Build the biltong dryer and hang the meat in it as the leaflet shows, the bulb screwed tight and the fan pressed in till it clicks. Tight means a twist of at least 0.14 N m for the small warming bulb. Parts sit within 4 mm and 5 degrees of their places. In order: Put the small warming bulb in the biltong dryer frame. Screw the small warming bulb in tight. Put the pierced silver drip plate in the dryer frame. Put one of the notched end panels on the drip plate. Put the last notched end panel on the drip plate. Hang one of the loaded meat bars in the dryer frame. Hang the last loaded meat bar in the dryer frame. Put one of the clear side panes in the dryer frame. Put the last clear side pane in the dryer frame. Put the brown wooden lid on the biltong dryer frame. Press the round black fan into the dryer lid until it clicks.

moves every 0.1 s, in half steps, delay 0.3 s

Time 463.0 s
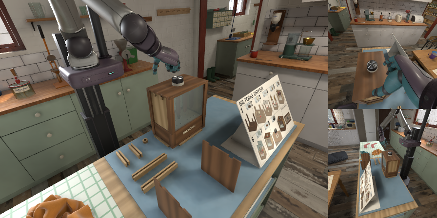C531 R501554414489586550598501522059t515497624i515597625m506544574r490541566l479539560e416458409

hold
hold
hold
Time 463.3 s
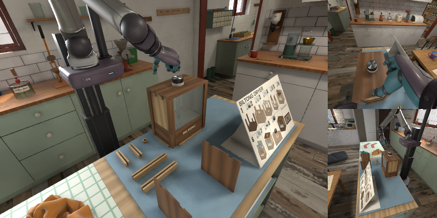C531 R501553414488586550598501522059t515497624i515597625m506544574r490541566l479539560e416458409

done
